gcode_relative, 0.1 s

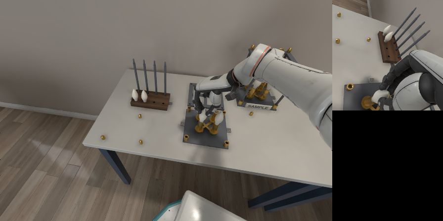R 464 232 994, -4 -8 -100, 32 94 -9, 14, tips 21 49 176, 34 83 178, 9 85 178, -14 57 86, -30 57 78. Base. Head 27 49. Camera 10 192 1487, 58 29 -76, 45 -89 0

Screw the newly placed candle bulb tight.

G91 G1 X0.0 Y0.0 Z0.0 A-0.3 B0.1 C-6.6 S0.6
